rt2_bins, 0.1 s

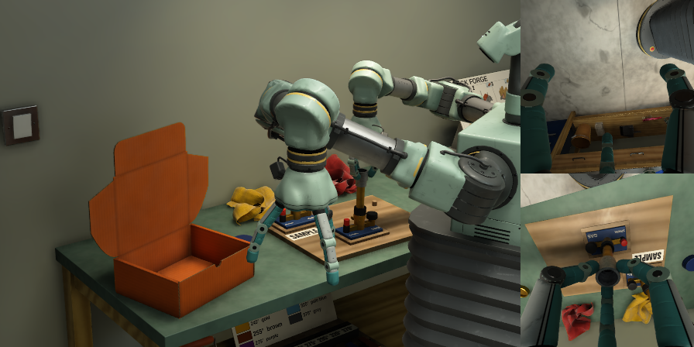R 463 -212 186, 0 0 -100, 90 44 0, 28, tips 0 -21 146, 19 11 147, -19 11 147. L 183 581 334, 0 0 -100, 0 -100 0, 142, tips 0 82 147, 71 -41 147, -71 -41 147. Base. Camera -419 1669 913, 50 -80 -33, -85 -53 0

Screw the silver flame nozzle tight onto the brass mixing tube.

0 128 128 128 129 128 169 201 128 126 128 130 129 128 126 128 128 128 128 128 128 128 128 0 128 128 128 128 128 128 128 128 128 128 128 128
